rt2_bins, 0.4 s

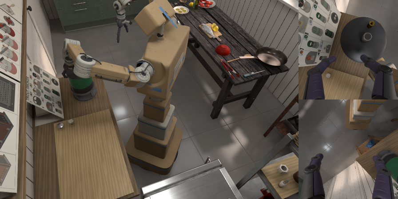R 370 -175 1237, 0 0 -100, 0 100 0, 126, tips 0 -74 146, 0 74 147. L 518 274 1176, 31 -17 -94, -48 -88 1, 63, tips 0 40 146, 0 -40 146. Base. Camera -332 1029 2148, 24 -60 -77, -92 -39 2

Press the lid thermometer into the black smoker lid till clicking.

0 128 129 128 128 128 128 0 128 128 128 128 128 128 110 186 82 131 131 157 126 128 128 128 128 128 128 128 128 128
